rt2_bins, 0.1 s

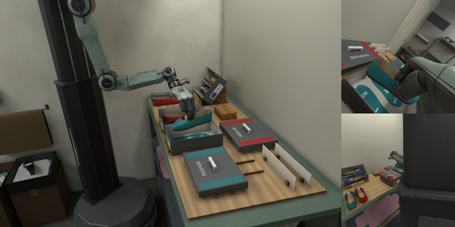R 552 220 159, 25 -11 -96, 88 -40 27, 0, tips 20 46 148, 30 66 150, 9 63 150, -13 52 67. Base. Camera 1367 -787 767, -62 66 -41, 75 66 -7

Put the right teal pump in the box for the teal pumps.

0 136 122 126 128 128 114 255 128 128 128 128 128 128 128 128 128 128 128 128 128 128 128
